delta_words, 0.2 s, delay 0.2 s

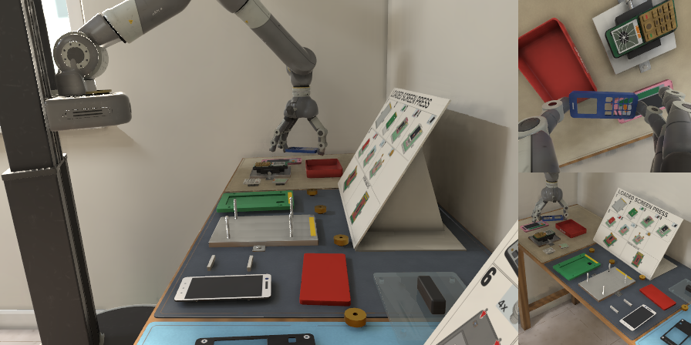R 132 259 1315, -2 100 1, -84 -2 54, 110, tips 0 -69 176, 30 99 174, 0 64 178, -30 99 174. Camera 326, -2 25 97, 100 6 0

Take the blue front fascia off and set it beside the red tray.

R right 66 down 10 away 44 cw 17 close 15t500506501i500504498m500492501r500504498
